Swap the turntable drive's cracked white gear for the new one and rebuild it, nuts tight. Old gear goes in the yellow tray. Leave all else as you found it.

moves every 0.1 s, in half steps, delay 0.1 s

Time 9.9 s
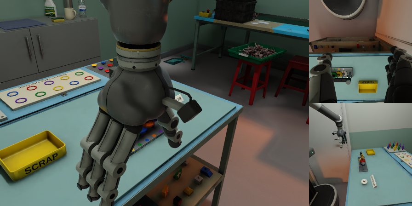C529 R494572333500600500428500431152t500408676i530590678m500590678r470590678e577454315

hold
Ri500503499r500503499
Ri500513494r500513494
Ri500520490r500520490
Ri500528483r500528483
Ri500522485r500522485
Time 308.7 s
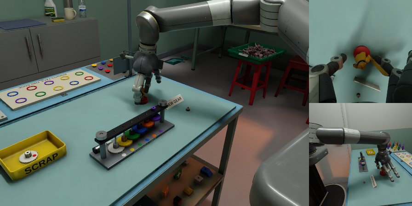C529 R490608470491600503531500595076t500449676i530624657m500548679r470624657e584522425

R497420501495500485500e456458484
R500422500e472458485
R499432497e487462487
R501456498499500497500e494478491
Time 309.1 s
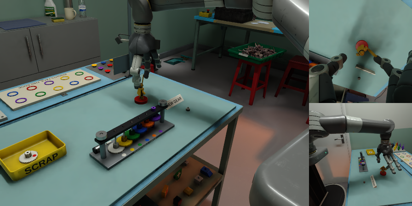C529 R489591470499600500531500595075t500449676i530625657m500548679r470624657e576513422

R500478500
R500492500
hold
hold
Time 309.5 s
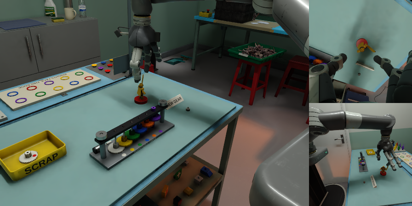C529 R490586470500600500531500595075t500449676i530625657m500548679r470624657e575509420

hold
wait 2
R500496500500492500500t500502500m500497499
R500492500500480500500t500505500i500496503m500493499r500498503
R499494502500458500500t500501500i500500499m500498500r500500501
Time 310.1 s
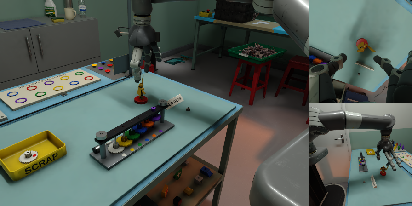C529 R490586470501600500529500596075t500450676i530625657m500548678r470624657e575509420

R499498502500436500500t500505500i500498502m500494500r500498502
R498500503500422500500t500501500i500503498m500502500r500501499e500504500
R498500503500416500500
R500502504500414500500t500499500r500505496
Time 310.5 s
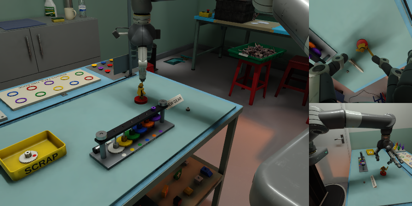C529 R489585470500600500485500599066t500453676i530624658m500542678r470621660e574509420

R498500503502414501500e502502501
R498500503502414501500r500502498
R500500504500414500500
R498498503500414500500e497502501
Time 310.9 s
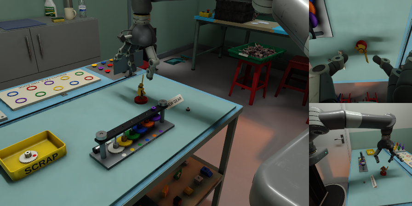C529 R489586471500600501427499568069t500453676i530625657m500545678r470625657e574509420

R497500501500414500500
R501500503500414500500
R498500503500414500500e496502500
R496500502500418500500
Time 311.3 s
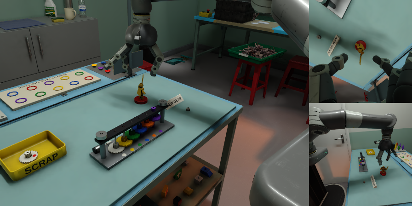C529 R489586471499600500400499509069t500453676i530625657m500545678r470625657e573509420

R498502503500428500500
R499504502500450500500
R500510500500472500500
hold
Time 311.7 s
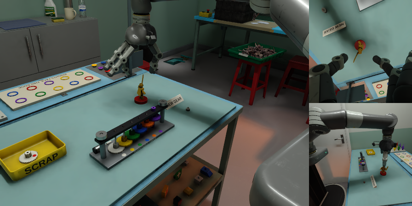C529 R488586472499600500410499457069t500453676i530625657m500545678r470625657e572509420

R500504500500498500500
hold
hold
R500510500500502500500e504512505
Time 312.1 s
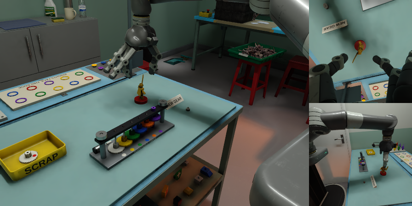C529 R488587472499600499412499453069t500453676i530625657m500545678r470625657e572509420

R501524498
R501548498500502500500
R500566500500502500500
R500578500500502500500
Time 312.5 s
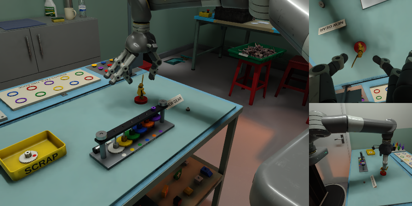C529 R488595472499600499411499454069t500453676i530625657m500545678r470625657e573513421

R501578498500502500500e506546513
R501566498
R500552500
R500532500
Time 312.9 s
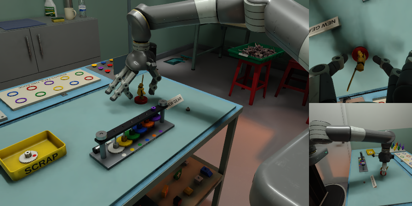C529 R488610472499600499411499455069t500453676i530625657m500545678r470625657e573522424

R500514500t500504500m500496500
R502504501502498501500t500512500m500488500
R500502500502496501500t500512500
R500500500t500512500m500488500
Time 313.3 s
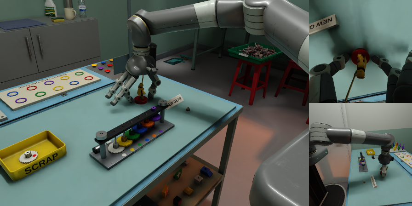C529 R488614472499600500411499454057t500458676i530625657m500539678r470625657e573524424

Rt500512500m500489500
Rt500501499i500499501m500496499r500498501
Rt500502499i500495504m500492498r500493506
Ri500491507r500493506
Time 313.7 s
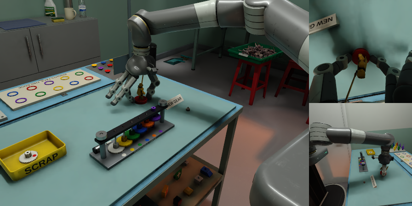C529 R488614472499600500412499453050t500463676i530624657m500536679r470623658e573524424

R500496500t500507499i500492506m500490498r500492506
R501490498i500492506r500492506
R501474494500502500500i500492506r500492506
R504454486500510500500i500492505r500492505
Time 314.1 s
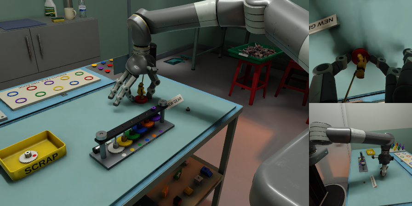C529 R488612471499600500411499454048t500463676i530614665m500535678r470614666e573523424

R510430461500528500500i500492505r500492505e528456494
R515418434498546499500i500493504r500493504
R522420415498560499500i500493504r500493504
R523428406500566500500e557442481
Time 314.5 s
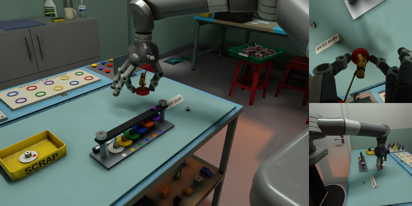C529 R491597461499600500402499478048t500463676i530605671m500535678r470605671e579514422

R524448404497566501500
R526472405497566501500
R523488406498568499500
R523494406498568499500e535482489
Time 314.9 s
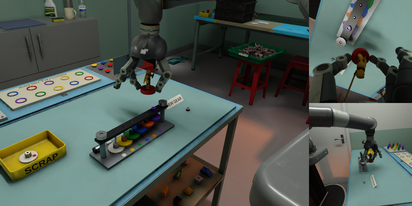C529 R496588440499600502404498528048t500463676i530601673m500535678r470601673e591503418

R523498411497564501500e533492492
R518504433497546501500e519496496
R510508457498528499500e510500499
R503514480498514499500
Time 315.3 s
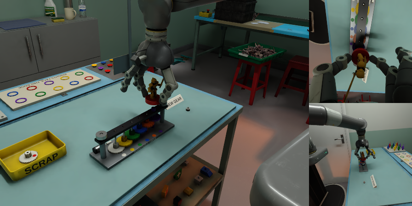C529 R501588424499600502423498564048t500463676i530601673m500535678r470601674e598499416

R501516494
R500510500497500501500
hold
hold
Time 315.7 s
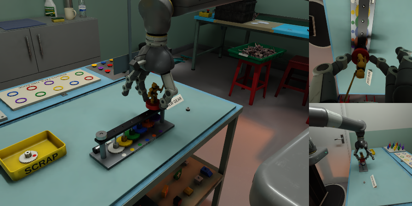C529 R501590422499600501426499567048t500463676i530601673m500535678r470601674e598501417

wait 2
R497502501
R497506501
R500508500
R500510500
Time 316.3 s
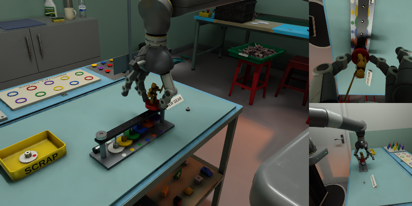C529 R500591422499600501426499567048t500463676i530601673m500535678r470601674e598501417

R500510500
R500510500
R500510500
R500508500
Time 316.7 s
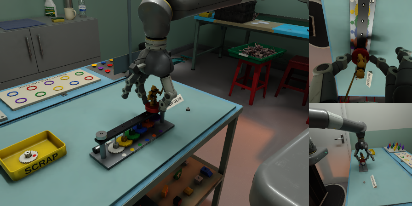C529 R500593422499600501426499567048t500463676i530601673m500535678r470601674e598502417

hold
hold
R500500500500498500500t500505499m500493499
R500500500500496500500t500502500m500498500
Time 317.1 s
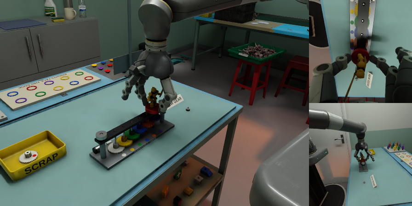C529 R500594422499600501426499567048t500463676i530601673m500535678r470601674e597502418

R500500500500494500500t500499500m500501500
Rt500498500m500502500
R500494500500502500500t500496500m500503500
R500484500500508500500t500495500m500504500
